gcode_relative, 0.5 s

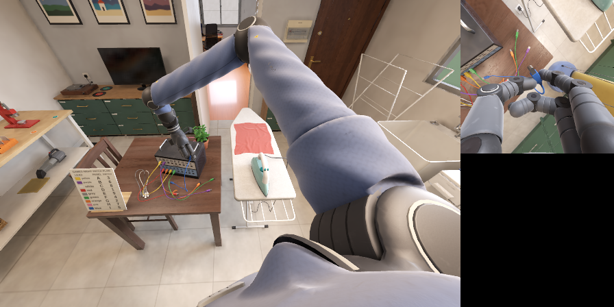R 775 -196 1104, -23 -14 -96, -96 -15 25, 0, tips 0 -12 166, 15 11 174, -15 -25 119. Base. Camera 129 -50 1737, 61 -39 -69, -54 -84 0

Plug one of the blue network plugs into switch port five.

G91 G1 X28.1 Y20.3 Z91.5 A0.1 B0.1 C19.8 S0.0
